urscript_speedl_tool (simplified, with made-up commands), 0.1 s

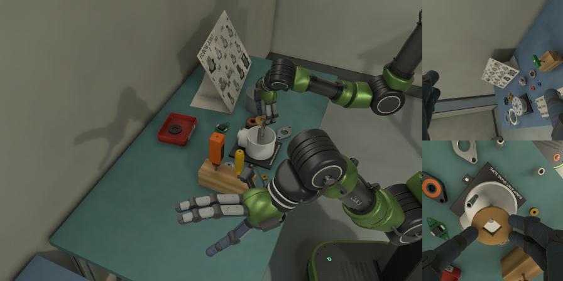R 190 885 1029, 1 100 -1, 39 -1 -92, 36, tips 0 -27 145, 12 27 147, -12 27 147. L -17 576 360, -92 32 -23, 31 95 8, 126, tips 0 75 145, 12 -74 147, -12 -74 147. Base. Camera 1888, 0 70 72, 100 0 0

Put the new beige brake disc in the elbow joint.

right: speedl(in_tool([-0.002, -0.007, 0.093, 0.00, 0.00, 0.00]), a=5)
right: rq_move(212)
right: set_thumb([0.000, 0.000, 0.000])
right: set_index([0.000, 0.000, 0.000])
right: set_middle([0.000, 0.000, 0.000])
left: speedl(in_tool([0.000, 0.000, 0.000, 0.00, 0.00, 0.00]), a=5)
left: rq_move(0)
left: set_thumb([0.000, 0.000, 0.000])
left: set_index([0.000, 0.000, 0.000])
left: set_middle([0.000, 0.000, 0.000])
set_base([0.000, 0.000, 0.00])
